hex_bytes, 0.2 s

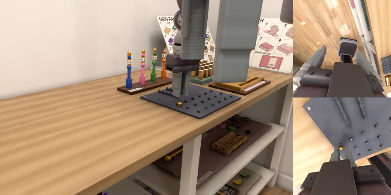R 115 258 792, 0 100 0, 89 0 45, 19. L 66 49 272, 0 100 0, -15 0 99, 94. Base. Camera 303, 1 33 94, 100 -3 0

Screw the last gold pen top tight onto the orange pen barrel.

7997CA8228087F982CCAF8017FC801800800800000800800800
